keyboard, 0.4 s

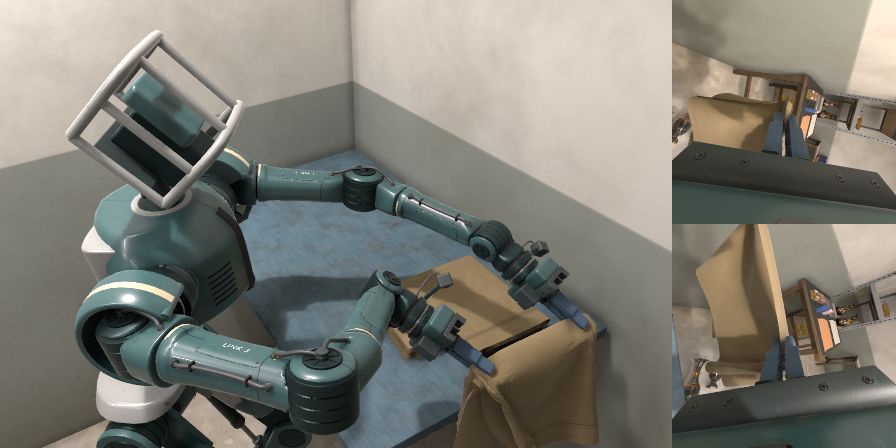R 208 725 639, 78 45 -43, 25 -86 -45, 5. L 395 727 736, 67 50 -55, 25 -85 -47, 6. Base. Camera 917, -3 56 83, 100 5 0

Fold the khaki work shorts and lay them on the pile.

R> f30 s1 x5 L> f31 x6
